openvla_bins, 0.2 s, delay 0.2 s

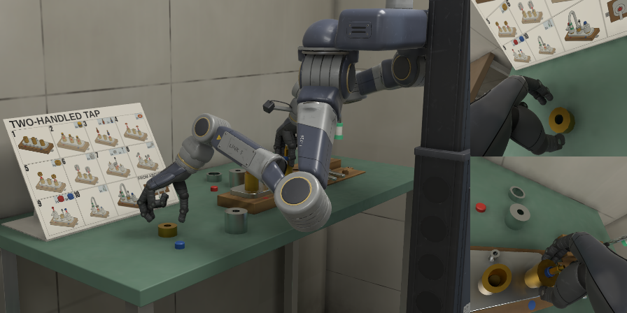R 145 11 1839, 0 98 21, -30 -20 93, 37, tips 9 21 124, 25 71 125, 7 74 125, -10 43 56, -22 42 51. L -161 138 1494, 0 98 20, 98 4 -18, 59, tips 15 -10 124, 24 -83 125, 7 -84 125, -10 -40 66, -21 -39 59. Base. Camera 487, 0 -98 -20

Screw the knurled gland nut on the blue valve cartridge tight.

128 128 128 128 128 128 96 120 111 132 130 137 130 129 138 130 128 128 128 128 128 128 130 137 130 128 128 128 141 128 124 128 128 131 128 127 131 128 128 128 128 128 128 128 128 128 128
